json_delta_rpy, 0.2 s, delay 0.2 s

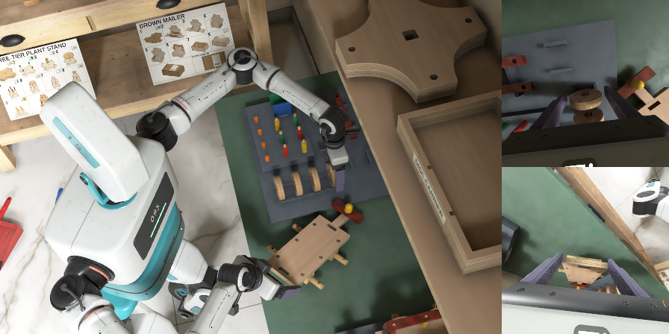R 425 31 85, 22 47 -86, -91 42 0, 110. L 488 412 47, 0 0 -100, 49 -87 0, 92. Base. Camera 735 -601 1587, -27 52 -81, 95 30 -12

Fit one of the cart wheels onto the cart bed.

{"right": {"grip": 0.78}, "left": {"grip": 0.49}}
